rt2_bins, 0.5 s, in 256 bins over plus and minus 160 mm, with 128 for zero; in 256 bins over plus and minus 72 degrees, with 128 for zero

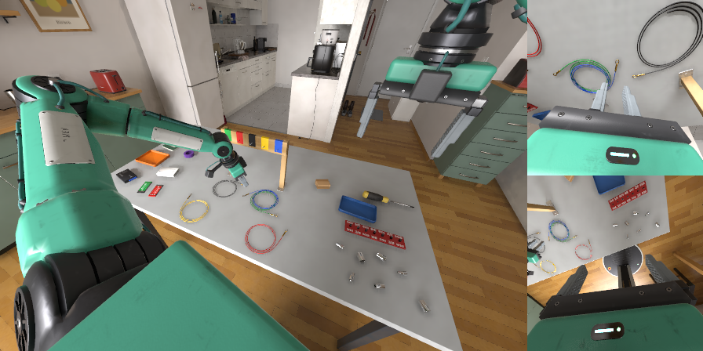R 501 21 437, 0 0 -100, 0 -100 0, 110. L 525 444 89, 30 -15 -94, 45 89 0, 28. Camera 124 52 595, 62 44 -65, 58 -81 0

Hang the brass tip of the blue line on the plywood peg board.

0 128 128 128 128 128 128 0 134 125 93 128 128 128 190
